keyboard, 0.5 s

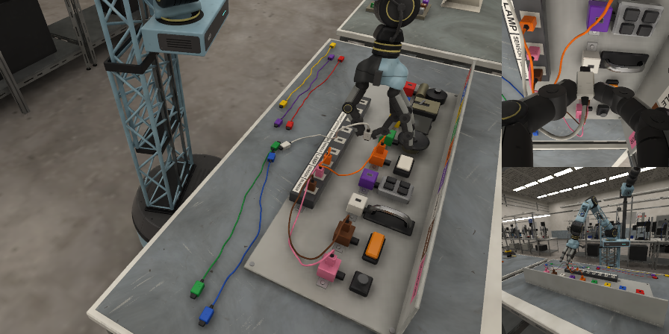R 286 567 726, -7 95 -29, 91 -6 -42, 12, tips 0 -19 174, 30 96 176, 0 16 176, -30 95 176. Base. Camera 773, 0 69 72, 100 0 0

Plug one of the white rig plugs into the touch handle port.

> a11 f78 s72 k8 e3 j7 x12
